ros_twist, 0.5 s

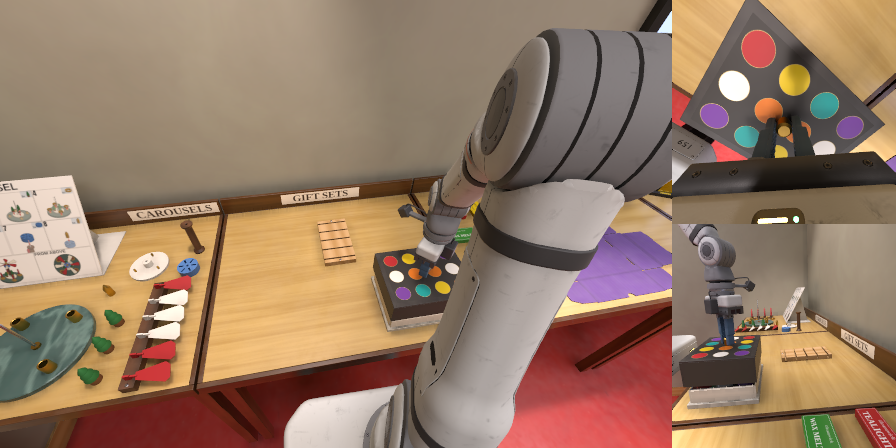R 399 -146 136, -1 -1 -100, 72 -70 0, 19. Base. Camera 5 139 705, 71 -10 -69, -14 -99 0

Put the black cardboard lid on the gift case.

twist: {linear: {x: 0.000, y: 0.000, z: -0.024}, angular: {x: 0.00, y: 0.00, z: 0.00}}
gripper: {position: 0.000}
cmd_vel: {linear: {x: 0.000, y: 0.000}, angular: {z: 0.000}}
